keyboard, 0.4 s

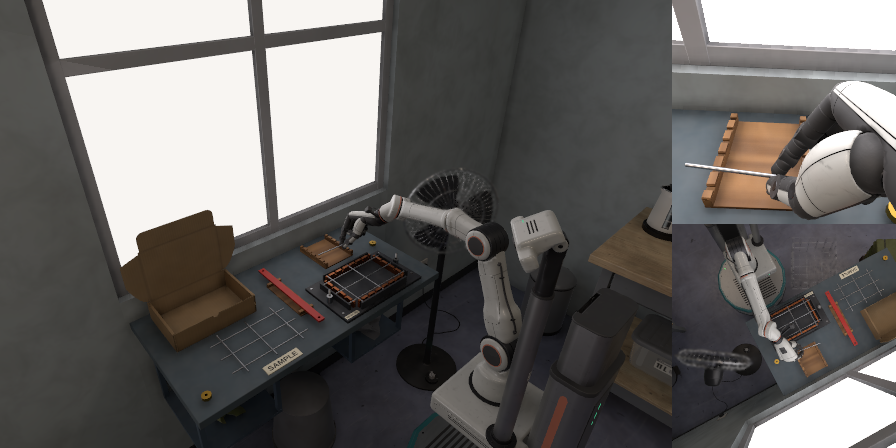R 31 1023 1569, -50 84 -20, -44 -5 90, 0, tips 21 56 176, 23 77 178, 9 62 94, -14 58 83, -31 58 75. Base. Camera 1101, 0 51 86, 100 0 0

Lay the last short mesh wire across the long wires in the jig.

> d32 r39 s6 i1 e15 l2 middle 0 1 -2 ring 0 1 -1 little -1 1 -3
